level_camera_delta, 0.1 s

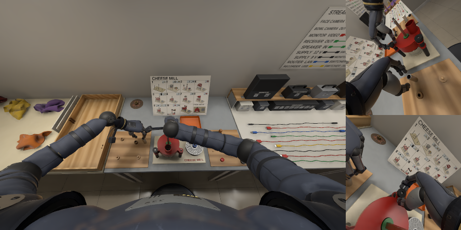R -26 639 349, 0 100 0, -5 0 100, 27, tips 15 26 124, 24 69 125, 6 67 125, -9 41 57, -22 42 51. L -201 663 319, 0 100 0, -98 0 -18, 29, tips 15 -24 124, 24 -69 125, 7 -69 125, -10 -40 66, -21 -39 60. Base. Head 0 54. Camera 1626, 0 81 58, 100 0 0

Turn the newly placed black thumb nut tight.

R500499500500445500501t500500500i500500500m500501500r499501500l501499501 L501500500500500500501t500500500i500500500m500500500r500500501l501500500 B500500500
